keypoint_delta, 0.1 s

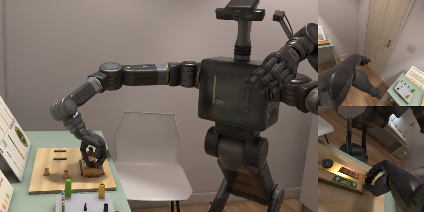R -204 480 1227, 0 100 0, 99 0 10, 16, tips 15 30 123, 24 61 125, 6 61 125, -10 40 59, -21 39 54. L 243 109 906, -73 68 1, 10 10 99, 96, tips 15 12 123, 21 -106 124, 4 -106 125, -13 -107 122, -28 -104 102. Camera 1320, 1 21 98, 100 -7 0

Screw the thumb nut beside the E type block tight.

R499500500518500514485500489t501515495i498492497m500489495r500500500l500501499 L500500500499500501499500501
